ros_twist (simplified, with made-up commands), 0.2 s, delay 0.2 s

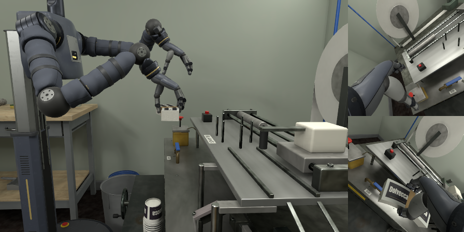R 551 -290 459, 0 0 -100, 98 18 0, 53, tips 16 13 124, 21 81 125, 4 81 125, -12 81 122, -28 79 109. L 594 -65 596, 0 0 -100, -100 0 0, 96, tips 15 12 123, 21 -106 124, 4 -106 125, -13 -107 122, -28 -104 102. Camera 531 -1147 588, 5 98 -18, 100 -5 0

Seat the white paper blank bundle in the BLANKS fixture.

right_twist: {linear: {x: 0.205, y: -0.113, z: 0.051}, angular: {x: -0.04, y: -0.01, z: -0.27}}
right_gripper: {position: 0.038}
right_thumb: {thumb_x: 0.000, thumb_y: 0.000, thumb_z: 0.000}
right_index: {index_x: 0.000, index_y: 0.000, index_z: 0.000}
right_middle: {middle_x: 0.000, middle_y: 0.000, middle_z: 0.000}
right_ring: {ring_x: 0.000, ring_y: 0.000, ring_z: 0.000}
right_little: {little_x: 0.000, little_y: 0.000, little_z: 0.000}
left_twist: {linear: {x: 0.000, y: 0.000, z: 0.000}, angular: {x: 0.00, y: 0.00, z: 0.00}}
left_gripper: {position: 0.096}
left_thumb: {thumb_x: 0.000, thumb_y: 0.000, thumb_z: 0.000}
left_index: {index_x: 0.000, index_y: 0.000, index_z: 0.000}
left_middle: {middle_x: 0.000, middle_y: 0.000, middle_z: 0.000}
left_ring: {ring_x: 0.000, ring_y: 0.000, ring_z: 0.000}
left_little: {little_x: 0.000, little_y: 0.000, little_z: 0.000}
